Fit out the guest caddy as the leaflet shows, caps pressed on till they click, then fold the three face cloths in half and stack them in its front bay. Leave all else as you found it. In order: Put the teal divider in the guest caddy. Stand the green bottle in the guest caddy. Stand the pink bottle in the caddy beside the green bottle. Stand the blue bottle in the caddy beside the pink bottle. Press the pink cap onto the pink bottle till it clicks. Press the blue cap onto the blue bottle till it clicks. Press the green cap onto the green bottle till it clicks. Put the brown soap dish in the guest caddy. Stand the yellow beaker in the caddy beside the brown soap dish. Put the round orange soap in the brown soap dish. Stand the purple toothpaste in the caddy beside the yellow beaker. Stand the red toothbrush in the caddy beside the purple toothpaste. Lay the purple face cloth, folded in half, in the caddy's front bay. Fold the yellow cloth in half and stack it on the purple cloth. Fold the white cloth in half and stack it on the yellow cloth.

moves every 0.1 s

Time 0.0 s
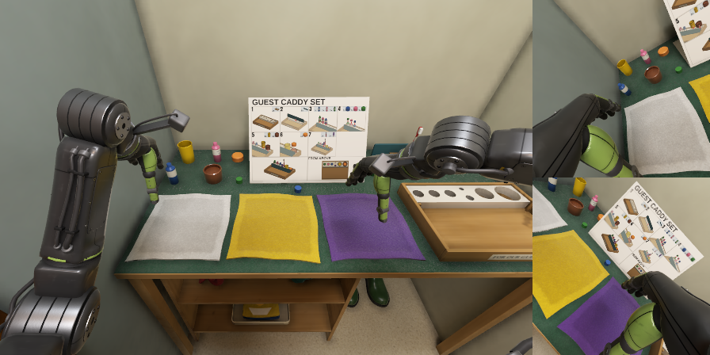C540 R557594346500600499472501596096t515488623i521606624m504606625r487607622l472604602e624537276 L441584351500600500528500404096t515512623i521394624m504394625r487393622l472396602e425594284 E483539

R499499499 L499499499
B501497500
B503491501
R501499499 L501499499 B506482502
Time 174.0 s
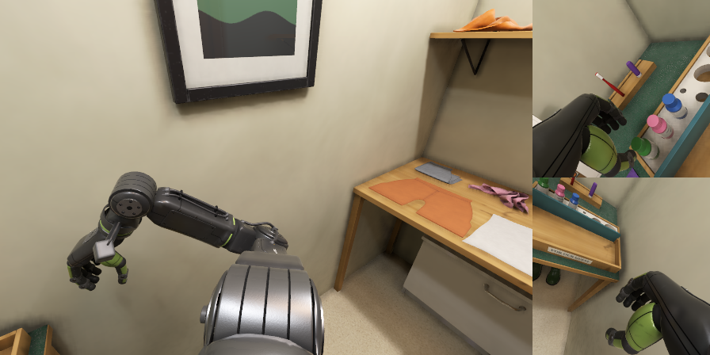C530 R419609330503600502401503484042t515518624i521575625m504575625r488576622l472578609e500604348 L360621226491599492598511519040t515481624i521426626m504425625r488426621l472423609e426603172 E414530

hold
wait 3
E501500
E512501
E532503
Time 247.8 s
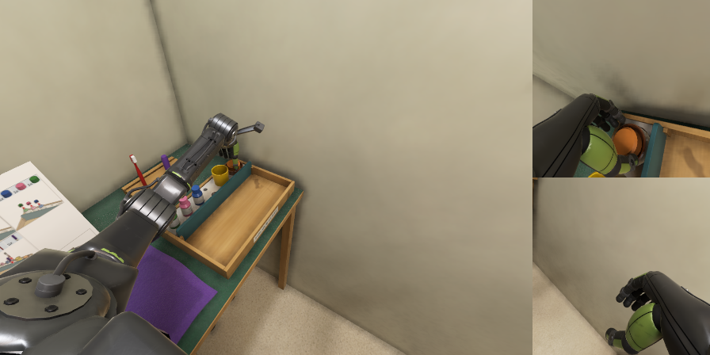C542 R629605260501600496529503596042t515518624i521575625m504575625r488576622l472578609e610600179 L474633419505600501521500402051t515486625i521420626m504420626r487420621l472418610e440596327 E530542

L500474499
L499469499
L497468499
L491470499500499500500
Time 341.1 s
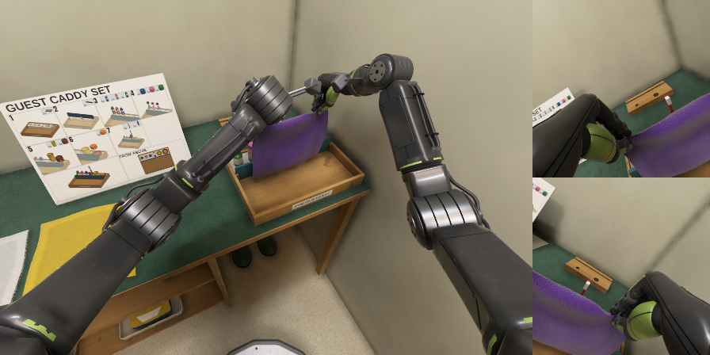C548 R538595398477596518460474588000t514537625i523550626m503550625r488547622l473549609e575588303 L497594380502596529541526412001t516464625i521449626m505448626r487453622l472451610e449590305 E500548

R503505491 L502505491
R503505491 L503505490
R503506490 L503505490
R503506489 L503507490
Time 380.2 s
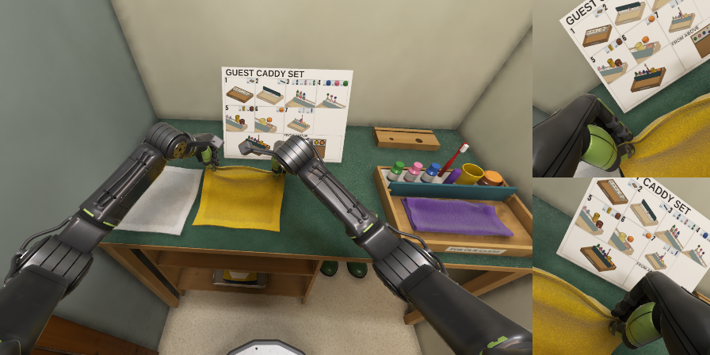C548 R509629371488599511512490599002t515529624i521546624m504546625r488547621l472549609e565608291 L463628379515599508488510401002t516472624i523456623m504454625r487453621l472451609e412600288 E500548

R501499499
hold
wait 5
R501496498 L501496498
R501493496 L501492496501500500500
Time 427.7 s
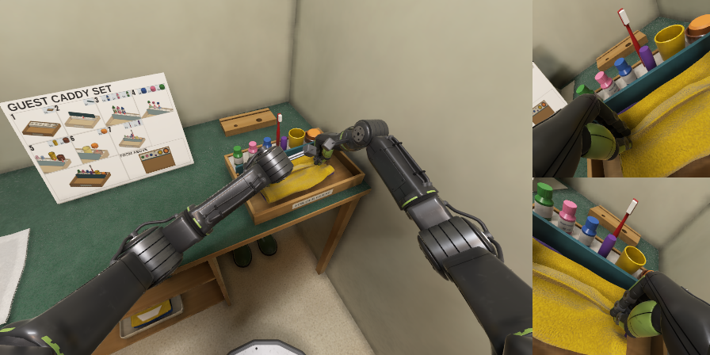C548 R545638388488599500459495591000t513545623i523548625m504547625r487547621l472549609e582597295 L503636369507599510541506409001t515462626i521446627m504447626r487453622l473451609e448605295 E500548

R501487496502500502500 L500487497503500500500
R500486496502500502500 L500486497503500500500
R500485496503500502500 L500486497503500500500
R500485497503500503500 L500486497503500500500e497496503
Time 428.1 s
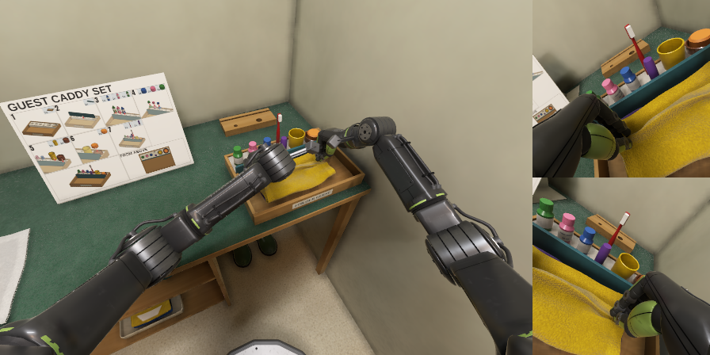C548 R545633387485599504459490591000t514545623i523548625m504547625r487547621l472549609e585597293 L503631368507599514541510409001t515462626i521446627m504447626r487453622l473451609e448604295 E500548

R500486497502500503500 L499486497503500500500
R500488497502500502500t503507497i498497498m500500498r500504500l500504500 L500487498503500500500i499516494
R500490497 L500490498503500500500
R500494498501500501500t503510496i498494497m501499498r500503500 L500494498
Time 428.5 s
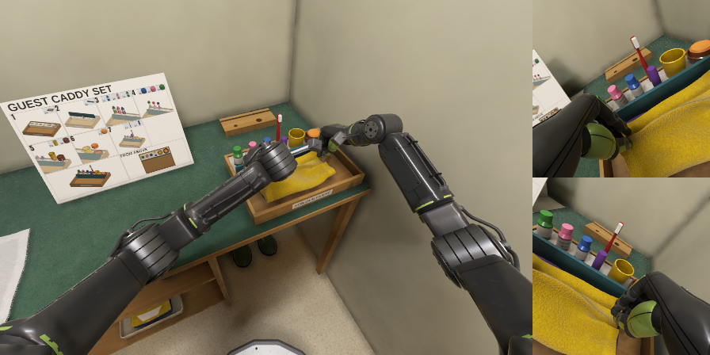C548 R545628387482598506459487590000t514545623i522550625m504549625r487550621l472553609e587598292 L503626368507598519541514410001t516463626i522446627m504447626r487453622l473451609e447603296 E500548

Rt503508497i498493498m501498499
Rt501499500i499498499m501500500
Rm499500500
Rt501499500i500499500
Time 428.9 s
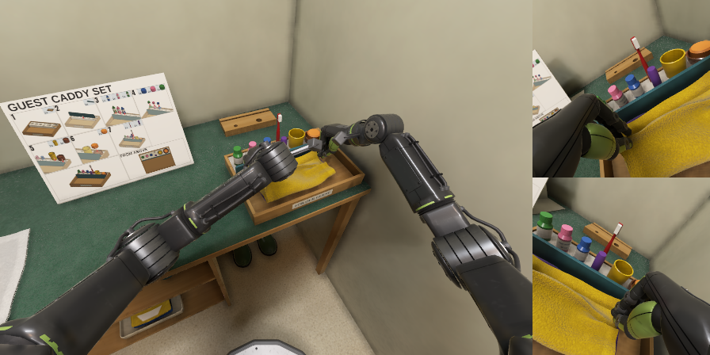C548 R545628387482598507460486590000t513542623i521549625m504550625r487551621l472553609e587598292 L503626368507598518541514410001t516463626i522446627m504447626r487453622l473451609e447603296 E500548

R499500498499500499500t501496500i501505501m499505500r500504501l500504501
R499502498t502489500i501513502m499512500r500508500l499509501
R499503498499500499500t501484501i502520502m500513501r501512500l500515500
R499504498499500499500t501486501i500517501m501512500
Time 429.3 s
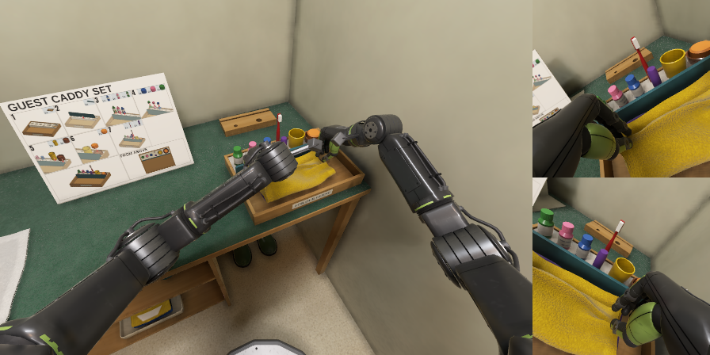C548 R545630386483598505459488591017t514530624i522561628m503562626r488560621l472564609e587598292 L503626368507598518541514410001t516463626i522446627m504447626r487453622l473451609e447603296 E500548

R500504498498501498500i500512499m501508500r500509500
R500504497t501497500r499507500l500504500
R499504497499500499500i500502499l500502500
R499505497498500499500r500502500
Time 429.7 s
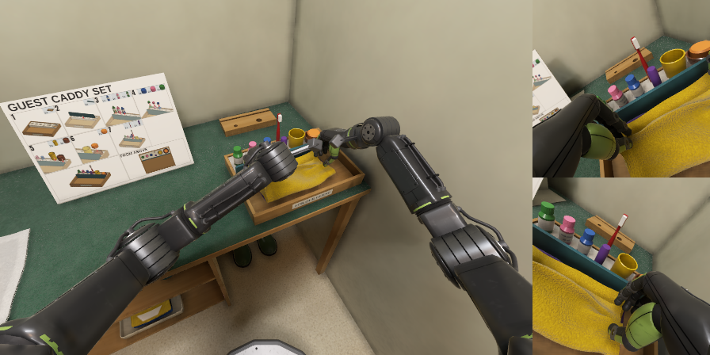C548 R546632386485599503460491591028t515525624i522569626m504568625r487568622l472570609e587598292 L503626368507598518541514410001t516463626i522446627m504447626r487453622l473451609e447603296 E500548

R499504498498500499500t500501500i499499499
R499503499499500498500
R499504499
R499505498499500499500
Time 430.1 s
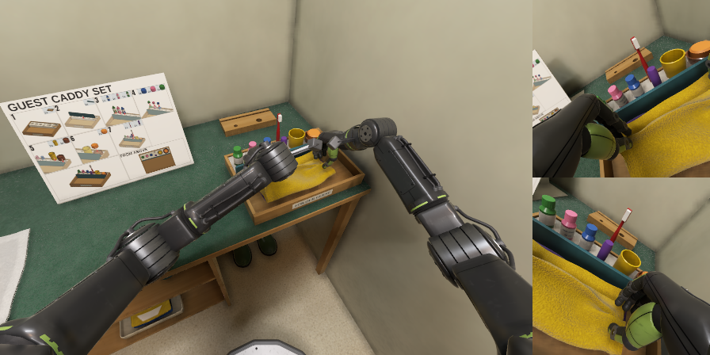C548 R546635385486599501460493591027t515526624i521568625m504568625r488568621l472570609e586598292 L503626368507598518541514410001t516463626i522446627m504447626r487453622l473451609e447603296 E500548

R500507498499500499500
R500507499
R499506499500500499500
R498506499499500499500
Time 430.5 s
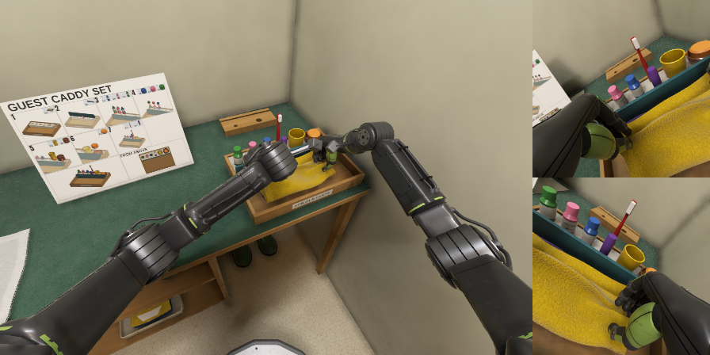C548 R546638385488599500459495591027t515526624i521568625m504568625r488568621l472570609e585599292 L503626368507598518541514410001t516463626i522446627m504447626r487453622l473451609e447603296 E500548

R499505499499500499500
R499504499500500499500
R499502499
hold
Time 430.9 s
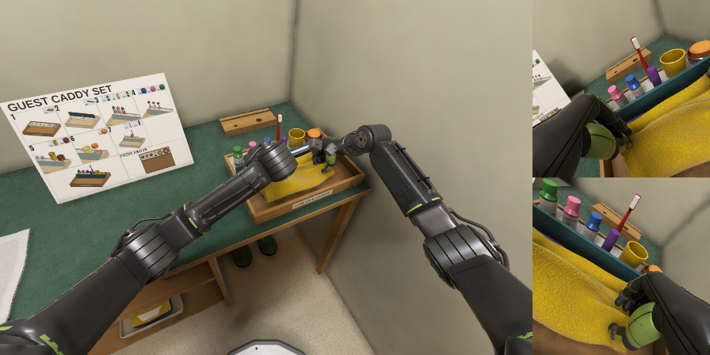C548 R546640385489599500459496591027t515526624i521568625m504568625r488568621l472570609e584599292 L503626368507598518541514410001t516463626i522446627m504447626r487453622l473451609e447603296 E500548

hold
Rt500504500i500495500m500495500r500495500l500495500
hold
Ri500495500m500495500r500495500l500495500
Rt500503500i500494500m500495500r500495500l500495500
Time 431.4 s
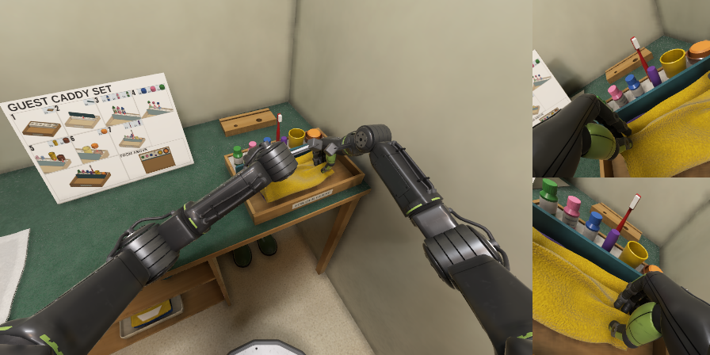C548 R546640385489599500459496591019t515529624i521563625m504563625r488563622l472566609e584599292 L503626368507598518541514410001t516463626i522446627m504447626r487453622l473451609e447603296 E500548

Rt500503500i500495500m500495500r500495500l500495500
Rt500503500i500494500m500495500r500495500l500495500
Rt500504500i500494500m500495500r500495500l500495500
Rt500504500i500494500m500495500r500495500l500495500
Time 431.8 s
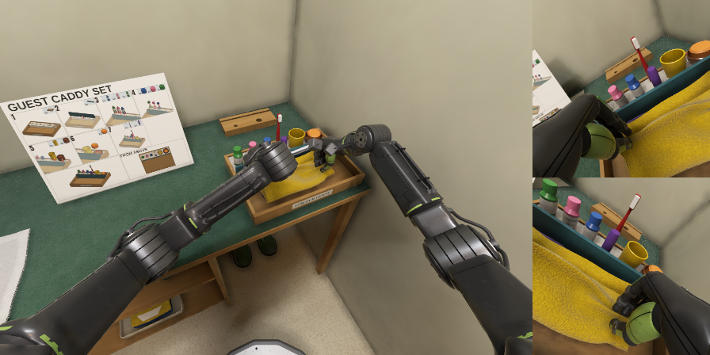C548 R546640385489599500459496591008t515533624i521556626m504556626r488557622l472559609e584599292 L503626368507598518541514410001t516463626i522446627m504447626r487453622l473451609e447603296 E500548

Rt500504500i500494500m500495500r500495500l500495500
Rt500504500i500494499m500494500r500495500l500495500
Rt500505500i500493498m500494499r500495500l500495500
Rt500506500m500494499r500495500l500495500
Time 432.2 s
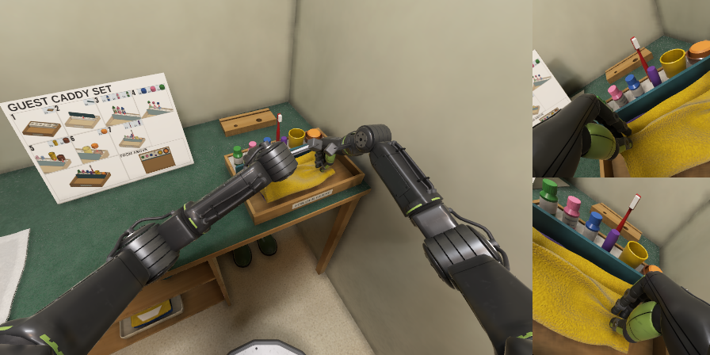C548 R546640385489599500459496591002t515534625i521552626m503552626r487551622l472552609e584599292 L503626368507598518541514410001t516463626i522446627m504447626r487453622l473451609e447603296 E500548

Rt500506499i500496499m501497499r500495500l500496500
Rt501514495i499491497m501495497
Rt502522492i498486495m501492496
Rt502525491i498485494m500491496
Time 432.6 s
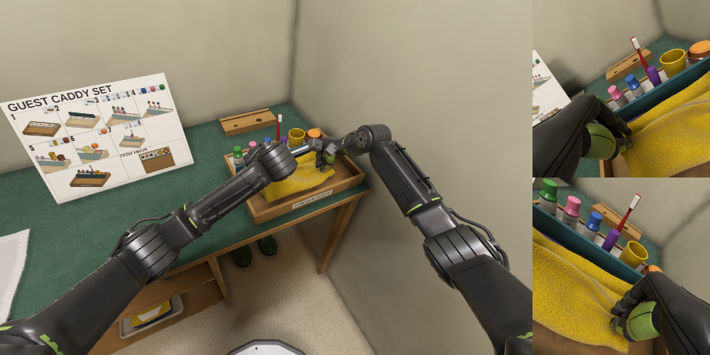C548 R546640385489599500459496591001t515535625i521551626m504551626r487547622l472549609e584599292 L503626368507598518541514410001t516463626i522446627m504447626r487453622l473451609e447603296 E500548

hold
Rm501492496
hold
hold
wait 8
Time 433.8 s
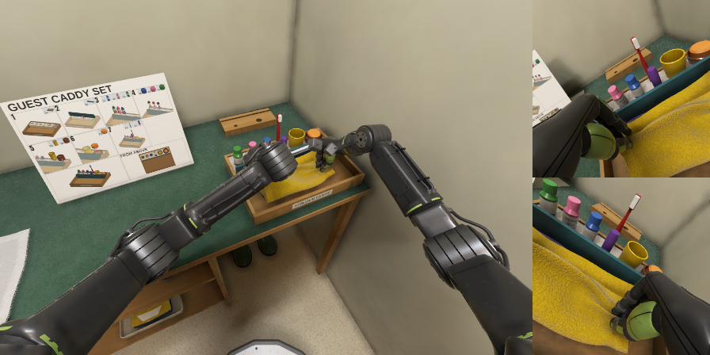C548 R546640385489599500459496591001t515535625i520551626m504550626r487547622l472549609e584599292 L503626368507598518541514410001t516463626i522446627m504447626r487453622l473451609e447603296 E500548

R499496498
R499492498501500501500
R500489498502500502500
R500489498503500502500
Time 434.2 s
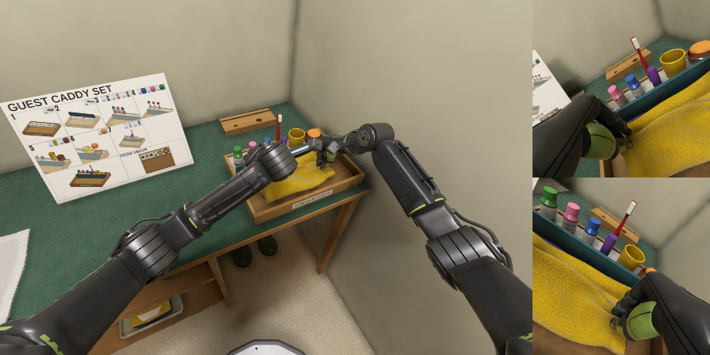C548 R546637385487599501459493591001t515535625i520551626m504550626r487547622l472549609e585599292 L503626368507598518541514410001t516463626i522446627m504447626r487453622l473451609e447603296 E500548

R500488498503500502500
R500488498502500502500
R500488497502500502500
R500489497502499502500
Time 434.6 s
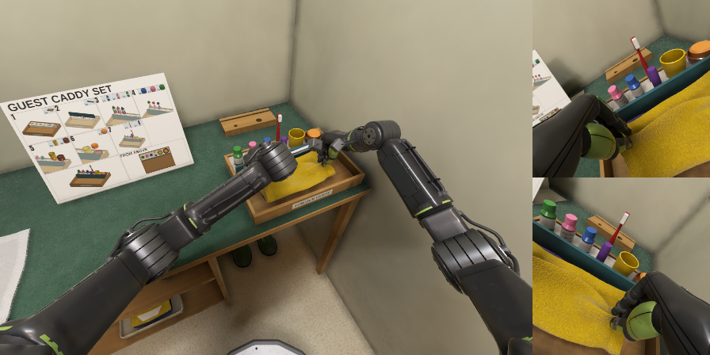C548 R546633384484599505460489591001t515535625i520551626m504550626r487547622l472549609e587599291 L503626368507598518541514410001t516463626i522446627m504447626r487453622l473451609e447603296 E500548

R499490498502499502500
R499491499502500502500
R499494499
hold
